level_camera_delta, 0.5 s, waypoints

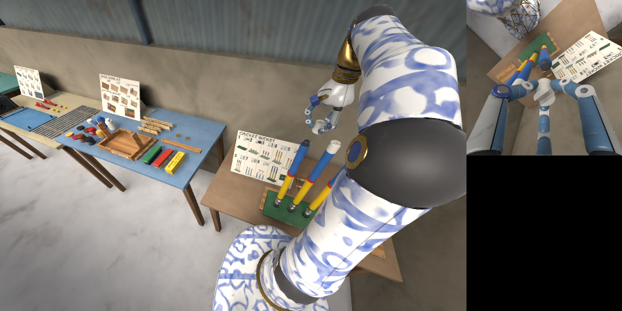R 282 318 411, -1 100 0, -1 0 100, 24, tips 0 -19 146, 17 10 146, -19 11 146. Base. Camera 917, 0 75 66, 100 0 0

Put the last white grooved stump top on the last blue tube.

R480516490500507500485t500519490i476487486m525485485
